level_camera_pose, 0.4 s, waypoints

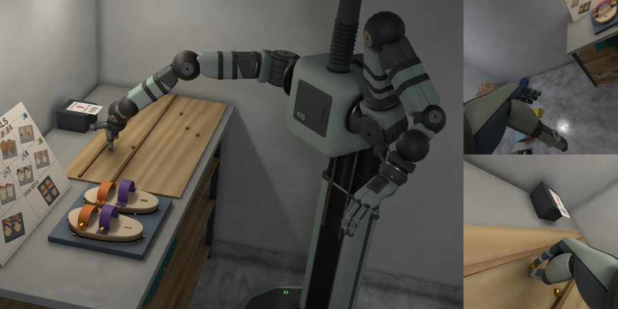R -331 1022 1869, 0 100 0, -33 0 95, 2, tips 12 29 105, 13 50 106, 5 36 57, -9 34 51. L 357 754 1121, 0 100 1, 83 -1 56, 81, tips 13 10 103, 18 -89 104, 3 -90 105, -11 -90 102. Base. Camera 1051, 4 48 88, 100 -9 0
R417756717500600500467500595002t500500500i500500500m500500500r500500500 L589689530500600501583499556081t500500500i500500500m500500500r500500500 B500500500

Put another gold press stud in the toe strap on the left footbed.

R419744700500600499451501587000t501513496i502487496m500501496r500501498
